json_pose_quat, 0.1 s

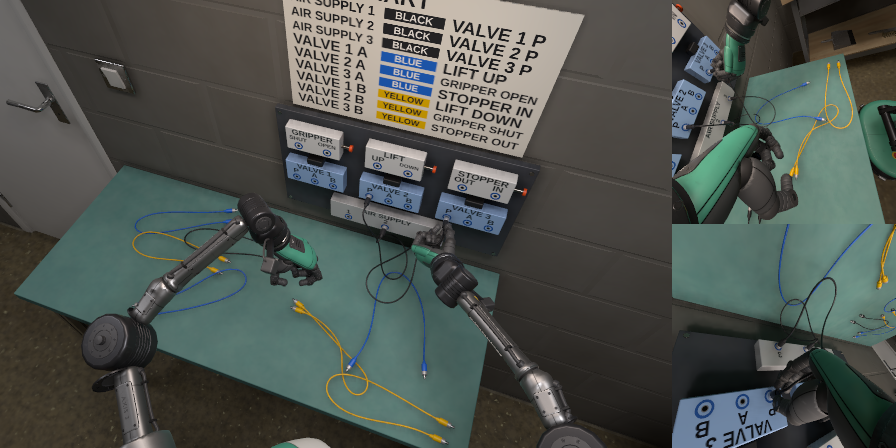R 774 -65 229, 100 -1 -1, 0 59 -81, 8, tips 15 35 124, 24 57 126, 6 60 125, -10 40 66, -21 39 60. L 532 211 221, -24 21 -95, -47 83 30, 12, tips 17 -28 106, 18 -67 108, 6 -44 74, -10 -40 66, -21 -39 59. Base. Camera 102 -47 1104, 56 20 -80, 33 -94 -1
{"right": {"position": [0.774, -0.065, 0.229], "rotation": [0.626, -0.318, 0.635, -0.323], "gripper": 0.008, "thumb": [0.015, 0.035, 0.124], "index": [0.024, 0.057, 0.126], "middle": [0.006, 0.060, 0.125], "ring": [-0.010, 0.040, 0.066], "little": [-0.021, 0.039, 0.060]}, "left": {"position": [0.532, 0.211, 0.221], "rotation": [0.088, 0.256, -0.953, -0.132], "gripper": 0.012, "thumb": [0.017, -0.028, 0.106], "index": [0.018, -0.067, 0.108], "middle": [0.006, -0.044, 0.074], "ring": [-0.010, -0.040, 0.066], "little": [-0.021, -0.039, 0.059]}, "base": [0.000, 0.000, 0.000]}

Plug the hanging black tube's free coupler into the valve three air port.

{"right": {"gripper": 0.003, "thumb": [0.015, 0.038, 0.124], "index": [0.024, 0.058, 0.126], "middle": [0.006, 0.055, 0.125]}, "left": {"thumb": [0.017, -0.027, 0.106], "little": [-0.021, -0.040, 0.059]}}
